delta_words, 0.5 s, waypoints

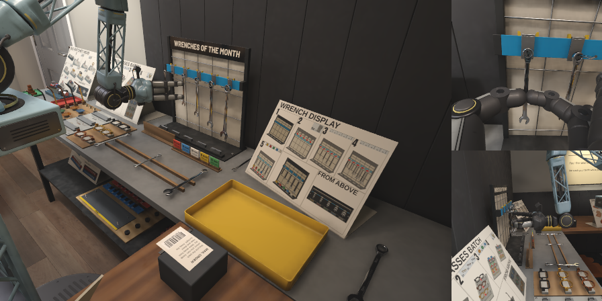R -265 358 1257, 66 3 75, 75 0 -66, 0, tips 0 -13 157, 30 111 168, 0 8 160, -30 107 171. Camera 1437, 1 48 88, 100 -3 0

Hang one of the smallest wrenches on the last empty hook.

R right 20 down 7 away 25 tipaway 0t500504498i500500500m500494496r500505496
